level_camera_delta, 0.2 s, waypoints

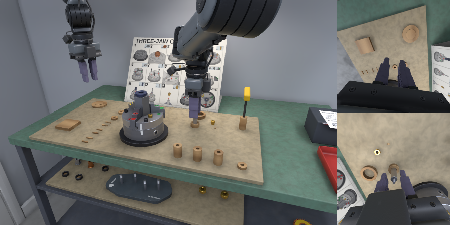R 82 315 665, 0 100 0, -32 0 -95, 32. L -292 222 776, 0 100 0, 68 0 73, 24. Base. Camera 382, -1 43 90, 100 2 0

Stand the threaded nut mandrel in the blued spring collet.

R500500500500500500468 B500500500
